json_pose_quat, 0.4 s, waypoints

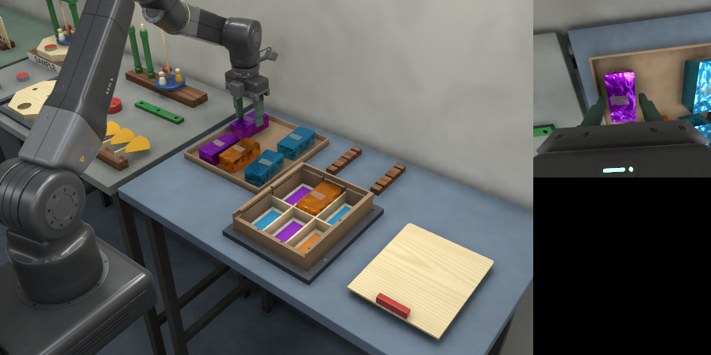R 684 82 47, 0 0 -100, -5 -100 0, 59. Base. Camera -235 -764 768, 61 53 -59, 63 -77 -4
{"arm": {"position": [0.684, 0.082, 0.047], "rotation": [0.000, 1.000, -0.025, 0.002], "gripper": 0.059}, "base": [0.000, 0.000, 0.000]}

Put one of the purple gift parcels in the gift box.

{"arm": {"position": [0.685, 0.081, 0.047], "gripper": 0.054}}
